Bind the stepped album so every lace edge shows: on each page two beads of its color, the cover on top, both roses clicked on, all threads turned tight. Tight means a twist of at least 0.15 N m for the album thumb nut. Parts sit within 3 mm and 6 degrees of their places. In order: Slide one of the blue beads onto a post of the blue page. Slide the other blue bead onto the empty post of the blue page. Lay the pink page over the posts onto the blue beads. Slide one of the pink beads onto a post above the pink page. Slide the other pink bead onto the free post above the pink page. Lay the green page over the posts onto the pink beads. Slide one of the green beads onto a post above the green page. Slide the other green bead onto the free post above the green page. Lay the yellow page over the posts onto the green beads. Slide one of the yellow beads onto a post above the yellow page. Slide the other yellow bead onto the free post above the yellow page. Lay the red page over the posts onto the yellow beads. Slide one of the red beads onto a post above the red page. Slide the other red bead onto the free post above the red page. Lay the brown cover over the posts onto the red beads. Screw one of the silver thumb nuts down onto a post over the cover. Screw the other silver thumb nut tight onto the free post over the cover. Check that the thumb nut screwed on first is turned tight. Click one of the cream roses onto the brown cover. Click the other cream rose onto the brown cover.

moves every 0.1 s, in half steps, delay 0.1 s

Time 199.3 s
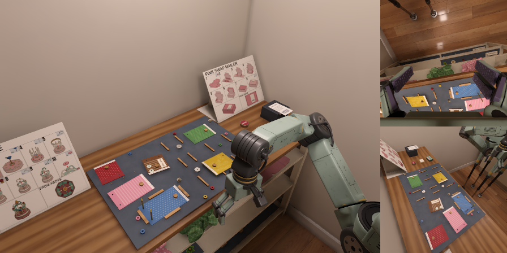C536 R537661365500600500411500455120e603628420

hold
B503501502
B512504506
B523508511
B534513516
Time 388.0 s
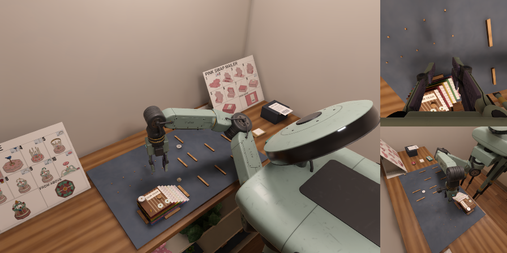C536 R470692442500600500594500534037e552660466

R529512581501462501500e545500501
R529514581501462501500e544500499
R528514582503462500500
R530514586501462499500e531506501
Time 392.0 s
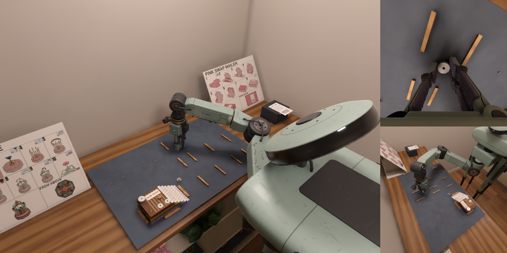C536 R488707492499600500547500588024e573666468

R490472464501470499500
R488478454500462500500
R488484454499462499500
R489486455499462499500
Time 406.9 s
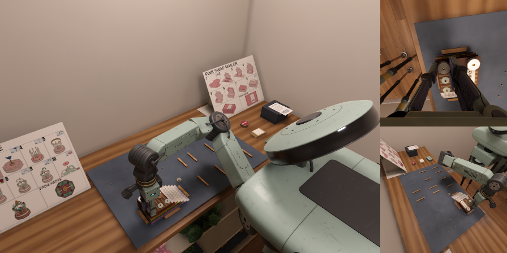C536 R466694390500600500464500593024e526651455

R500500500500602500500e503498500
R500500500500604500500e497508503
R501500501500604500500e501500501
R501500501500602500500e501500501
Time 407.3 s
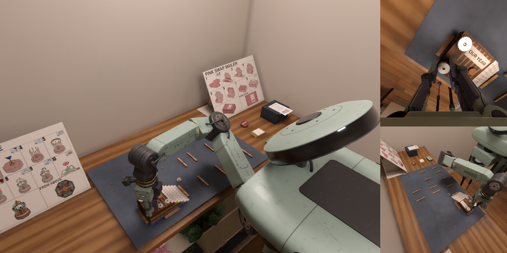C536 R466694390500600500540500592024e526651455

R500500500500602500500e503496500
R500500500500602500500e503498500
R501500501500604500500e497508503
R501500501500604500500e506494500
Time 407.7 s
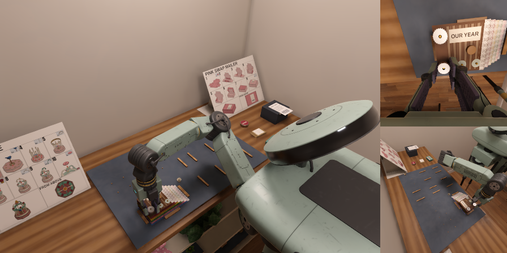C536 R466694390500600500589500546024e526650455

R500500500500602500500e508490500
R500500500500588500500e507492498
R500500500500548500500
R500500500500514500500
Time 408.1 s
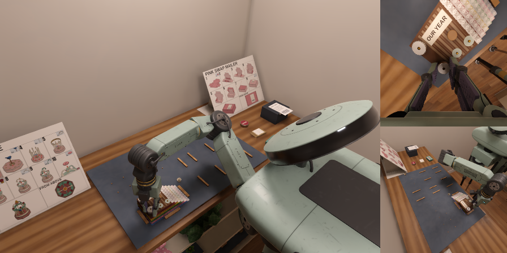C536 R466694390500600500598500479024e527649454

hold
hold
R500500500500500500510
R500500500500500500508
hold
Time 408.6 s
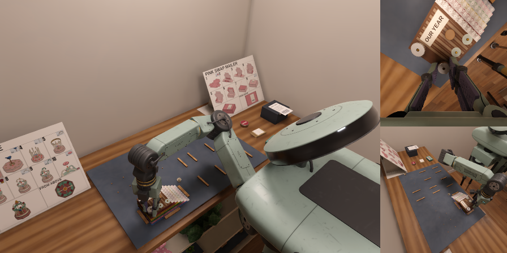C536 R466694390500600500598500478024e528649454

hold
R500500500500484500500
R500500500500444500500
R500500500500410500500e471550514
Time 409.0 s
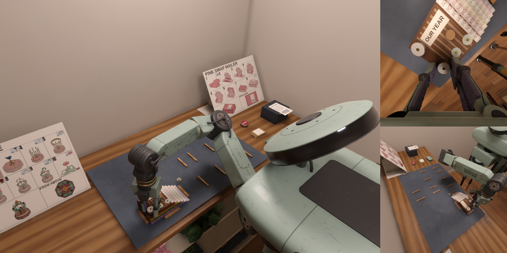C536 R466694390500600500598500483032e527649454

R500500500500398500500
R500502500500396500500e479534505
R500502500500396500500e490518502
R501500499500396500500e500502500
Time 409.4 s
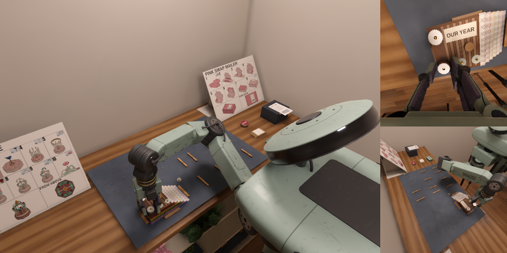C536 R466694390500600500585500552032e522659456

R500500500500396500500e497502500
R501500501501396501500e500500500
R500500500500394500500e500500500
R500500500500398500500e499500499
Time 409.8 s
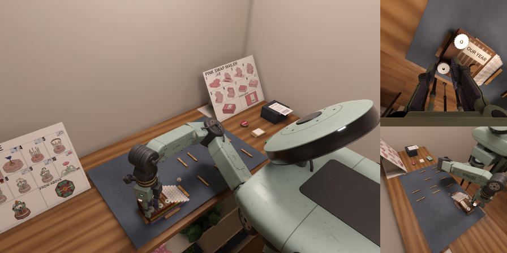C536 R466694390500600500524500597032e521659457

R500500500500398500500e501496499
R500500500500396500500e499500499
R500500500500396500500e499500499
R500500500500398500500e500500500
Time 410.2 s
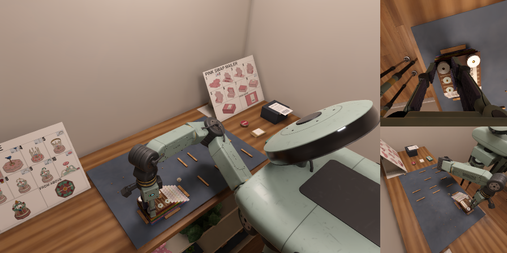C536 R466694390500600500448500586032e521659456

R500500500500398500500e497504500
R500500500500396500500e500500500
R500500500500396500500e500500500
R500500500500396500500e500500500
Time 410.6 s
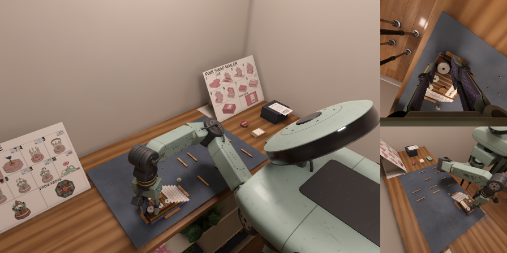C536 R466694390500600500403500525032e521660456

R500500500500396500500e500500500
R500500500500396500500e497504500
R500500500501396501500e503496500
R500500500500396500500e500500500
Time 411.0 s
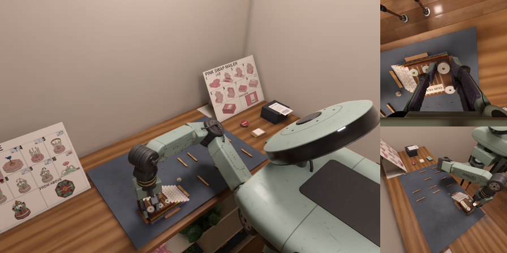C536 R466694390500600500419500441032e521660456

R500500500500398500500e500500500
R500500500500396500500e500500500
R500500500500398500500e497504500
R500500500500396500500e501496499
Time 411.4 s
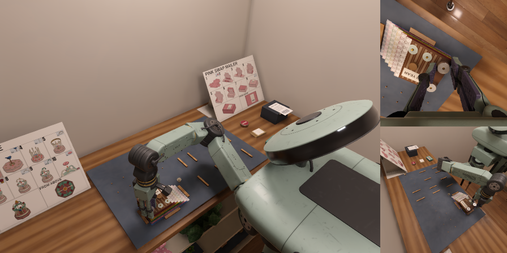C536 R466694390500600500473500404032e521660457

R500500500500394500500e494508500
R500500500501412501500
R500500500500454500500
R500500500
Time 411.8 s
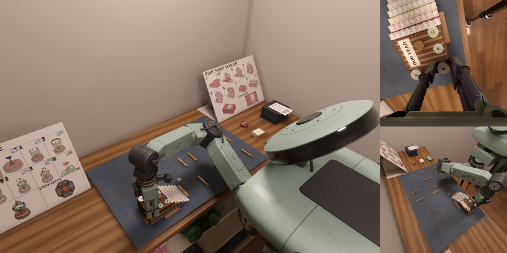C536 R466694390500600500545500411032e520662457

hold
R500500500501500501500
hold
hold
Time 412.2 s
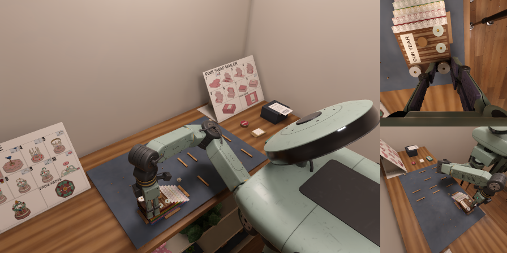C536 R466694390500600500551500414032e519663457

R500500500500500500489
hold
hold
hold
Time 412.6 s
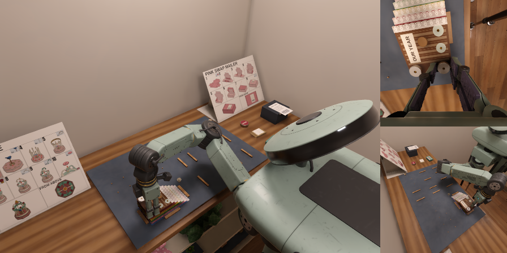C536 R466694390499600500551500414027e519663457

R500500500499516499500
R500500500499556499500
R500500500500590500495
R500500500500602500500e532446491
